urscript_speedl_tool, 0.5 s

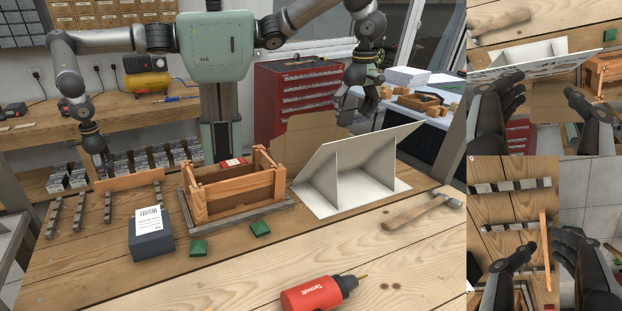R -503 521 809, 1 100 0, -34 0 94, 23, tips 0 -21 145, 23 19 147, 0 19 147, -23 19 147. L 352 307 755, 0 100 0, -99 0 -10, 64, tips 0 42 145, 23 -40 147, 0 -40 147, -23 -40 147. Base. Camera 1498, -2 51 86, 100 4 0

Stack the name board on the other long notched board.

speedl(in_tool([-0.031, 0.001, 0.087, 0.01, 0.01, 0.00]), a=5) # right
rq_move(207) # right
set_thumb([0.000, 0.000, 0.000]) # right
set_index([0.000, 0.000, 0.000]) # right
set_middle([0.000, 0.000, 0.000]) # right
set_ring([0.000, 0.000, 0.000]) # right
speedl(in_tool([0.000, 0.000, 0.000, 0.00, 0.00, 0.00]), a=5) # left
rq_move(126) # left
set_thumb([0.000, 0.000, 0.000]) # left
set_index([0.000, 0.000, 0.000]) # left
set_middle([0.000, 0.000, 0.000]) # left
set_ring([0.000, 0.000, 0.000]) # left
set_base([0.000, 0.000, 0.000])
